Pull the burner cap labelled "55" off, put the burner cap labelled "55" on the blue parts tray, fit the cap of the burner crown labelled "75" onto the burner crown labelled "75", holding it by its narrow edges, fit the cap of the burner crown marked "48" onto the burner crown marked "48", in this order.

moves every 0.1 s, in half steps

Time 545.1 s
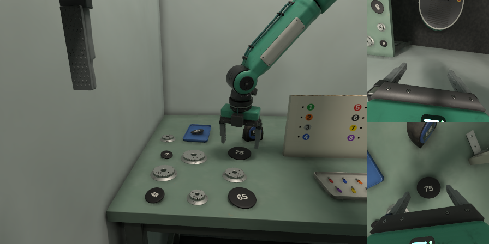C518 R546581424507599514590500456097e603455410 L474512290500600499485499401110e467470199

R501498498
R501506498
R504514497500502500500
R504526497
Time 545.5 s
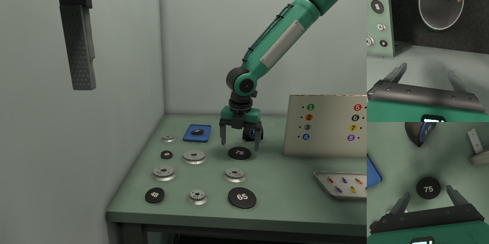C518 R546582424507599514589500455097e602457410 L474512290500600499485499401110e467470199

R504534497497502501500
R502532496
R501520498500500500500
R501508498
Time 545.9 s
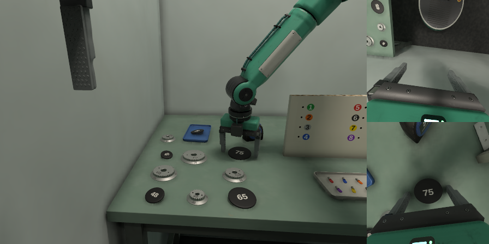C518 R546589424507599513589500454097e601462412 L474512290500600499485499401110e467470199

hold
hold
hold
R503498499500500500472
